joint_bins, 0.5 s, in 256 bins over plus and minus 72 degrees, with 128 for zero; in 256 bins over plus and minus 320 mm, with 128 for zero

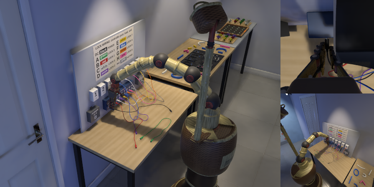R joints -26 41 22 64 -2 45 10, 720 328 110, 13 4 -99, 29 -96 0, 10. Torso joints 240. Base. Camera -832 1452 1453, 62 -57 -54, -67 -74 1

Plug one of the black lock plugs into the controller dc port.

128 132 125 123 128 132 128 0 128 128 128 128
